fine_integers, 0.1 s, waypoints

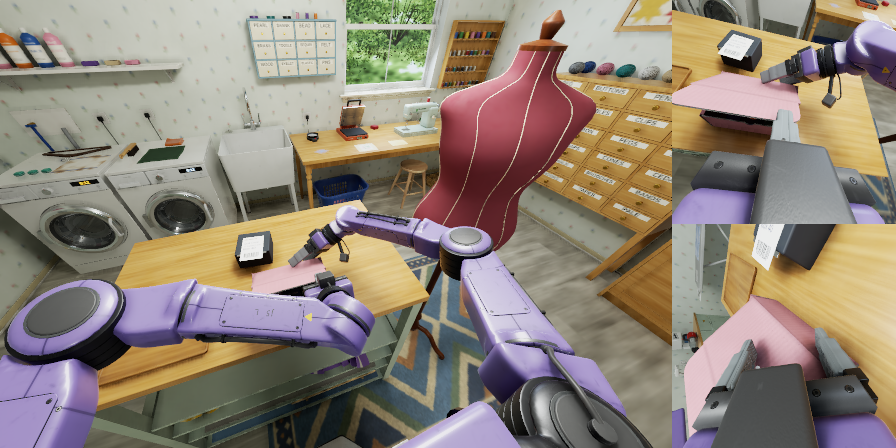R 611 -91 94, 3 79 -61, 53 -53 -66, 85. L 441 -110 200, 84 -3 -54, -4 -100 0, 0. Base. Camera 114 -30 664, 71 -27 -65, -36 -93 0
61110,-9100,9371,-21706,-5990,-3354,8453,44148,-10958,20049,27385,-494,14967,0,0,0,0

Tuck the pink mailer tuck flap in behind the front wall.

61207,-9071,9371,-21714,-5981,-3298,8403,43873,-10873,15919,27421,-465,14991,0,2,-1,1
